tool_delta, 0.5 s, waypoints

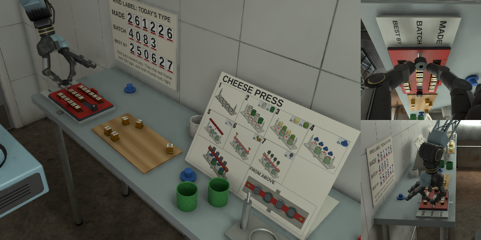R -464 659 1276, 25 95 -21, 75 -5 66, 21, tips 0 -23 177, 30 125 156, 0 21 178, -30 125 157. Camera 735, 0 56 83, 100 -1 0

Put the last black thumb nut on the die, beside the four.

R501498511498498501485t500509497i500501500m500486495r500500500
